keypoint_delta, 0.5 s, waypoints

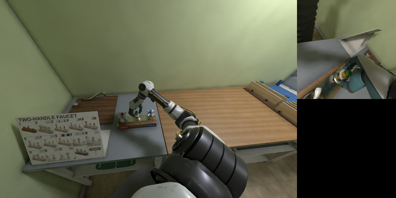R -87 568 464, 0 100 0, -85 0 -52, 30, tips 15 24 124, 24 70 125, 7 69 125, -10 43 56, -22 41 51. Base. Head -48 42. Camera 689, 0 67 74, 100 0 0

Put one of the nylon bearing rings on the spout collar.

R500528500488501492513501507t501506499i500496500m500497499r500499500l500500501 B500500500 E501500
